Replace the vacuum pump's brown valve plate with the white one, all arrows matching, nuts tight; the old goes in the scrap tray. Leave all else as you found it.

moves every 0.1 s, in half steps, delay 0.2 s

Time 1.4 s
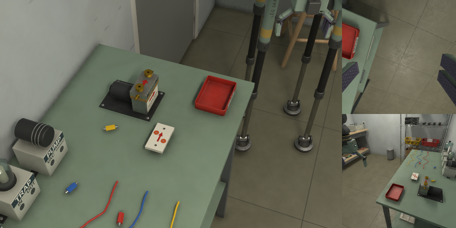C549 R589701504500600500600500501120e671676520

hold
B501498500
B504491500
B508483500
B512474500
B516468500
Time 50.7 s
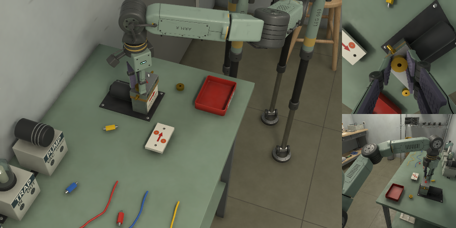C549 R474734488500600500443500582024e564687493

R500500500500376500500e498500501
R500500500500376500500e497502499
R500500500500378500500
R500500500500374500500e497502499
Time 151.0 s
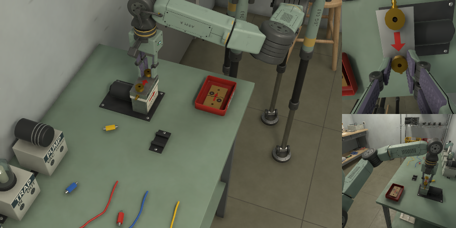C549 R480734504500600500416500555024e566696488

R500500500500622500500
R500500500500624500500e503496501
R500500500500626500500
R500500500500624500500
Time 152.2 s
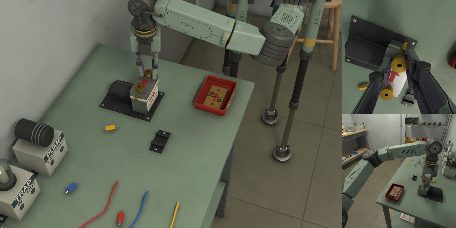C549 R480734504499600500599501488024e566697488

R502500499500624500500
R502500499500622500500
R502500499500614500510
R500500500500558500509
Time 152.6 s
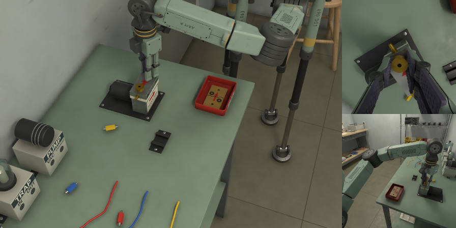C549 R480734504499600500552501414024e566697488

R500498500500492500500
R500500500500434500500
R500500500500396500500
R500500500500380500500
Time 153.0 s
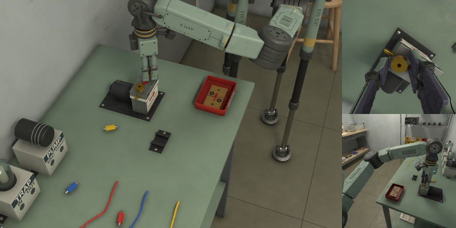C549 R480734504500600501528501404033e565699488

R500500500500378500500
R500500500500376500500
R500500500500376500500
R500498500500378500500
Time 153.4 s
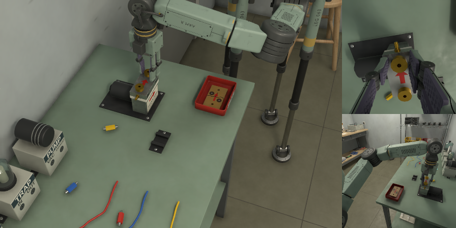C549 R480734504499600500591501459033e567695488

R499500498500376500500
R499500498500376500500
R500500500500376500500e502492504
R500500500500376500500
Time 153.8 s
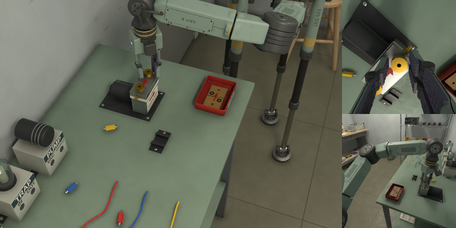C549 R480734504500600499589500545033e568689490

R500500500500374500500e500500500
R502498499500378500500e499504498
R502500499500378500500e499502498
R500500500500374500500e499504498
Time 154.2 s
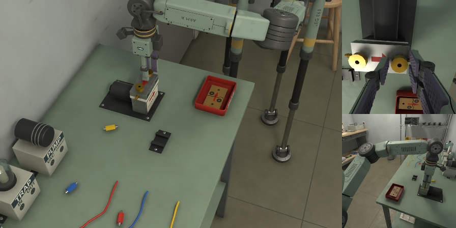C549 R480734504500600500521500598033e568687491

R500500500500374500500
R500500500500378500500e499504498
R502500499500376500500
R501500502500374500500e499506498
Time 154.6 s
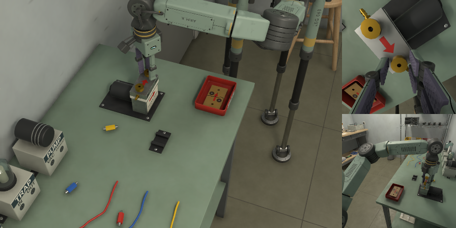C549 R480734504500600500437500578033e568687491

R500500500499376498500e498502501
R499500503500376500500e497502499
R500500500500378500500e502500499
R500500500500376500500
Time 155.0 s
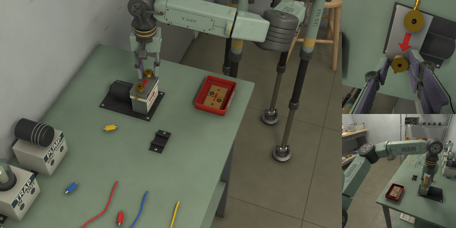C549 R480734504501600500400501499033e568688491

R500500500500382500500
R500498500500424500500
R500500500500470500500
hold
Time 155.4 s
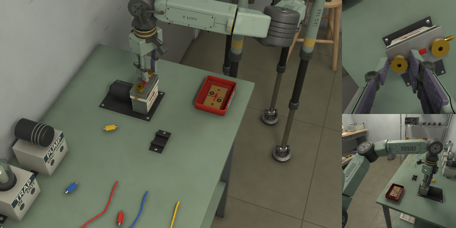C549 R480734504500600500434500425033e569685492

hold
R500500500500516500488e498512495
R500500500500538500500
R500500500500574500500
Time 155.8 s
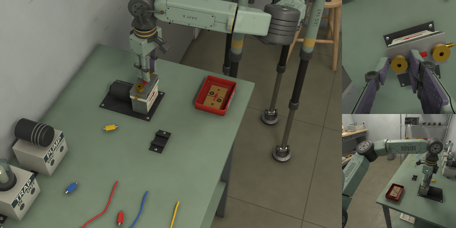C549 R480734504500600500438500422033e569684493

R500500500500604500500
R501500502500622500500
R501500502500626500500
R501500502500622500496
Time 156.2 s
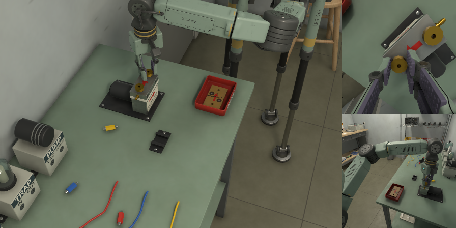C549 R480734504500600500405500469025e569688491

R501500502502624499500
R501500502502626499500
R503500501500622500500
R503500501500622500500
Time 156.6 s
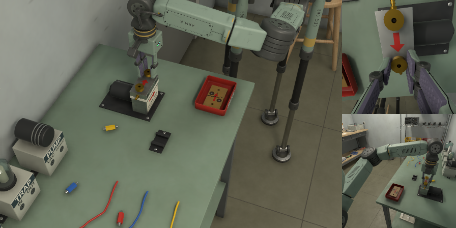C549 R480734504500600500417500555024e567693489

R503500501500622500500e499504498
R502500499499626498500
R502500499499626498500e497504499
R502500499499622498500e503494501
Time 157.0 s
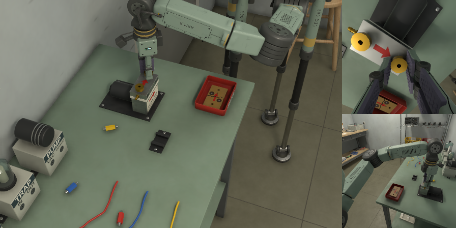C549 R480734504500600500491500600024e566697488

R502500499500624500500
R502500499500622500500e499506498
R502500499500622500500e503494501
R501500497500624500500
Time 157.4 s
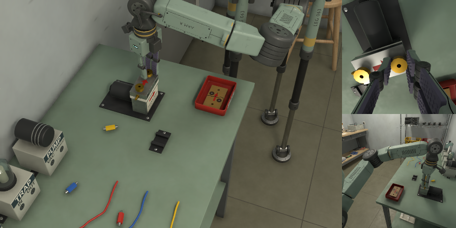C549 R480734504500600500572500569024e566697488

R501500497500624500500
R499500498500624500500e501494502
R499500498500622500500
R499500498498624501500
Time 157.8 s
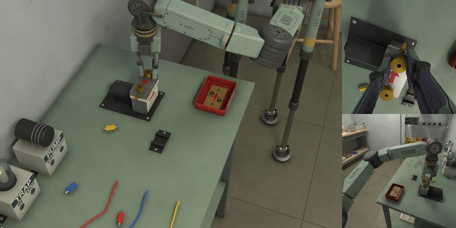C549 R480734504500600500599500487024e566698488

R499500498498626501500e503494501
R500500500500622500500
R500500500500614500510
R500500500500558500508
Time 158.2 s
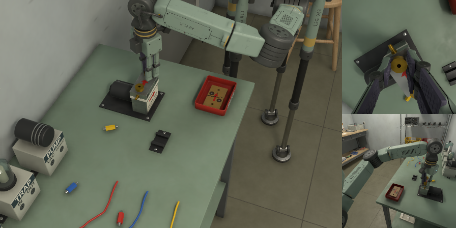C549 R480734504500600500552500414024e566698488

R498500501500494500500e503492503
R498500501500434500500
R500500500500396500500
R499500498500382500500
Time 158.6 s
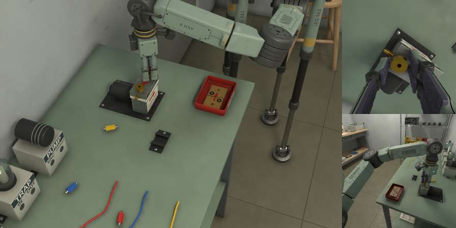C549 R480734504500600500528500404033e566698488

R500500500498376501500
R500500500498376501500
R500500500500378500500
R499500498500376500500
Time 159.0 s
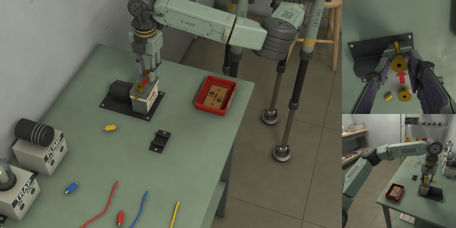C549 R480734504500600499591500459032e567693489

R500500500500376500500e504484505
R500498500501378502500e503494501
R502500499501374502500e503496501
R502500499500376500500e497504499
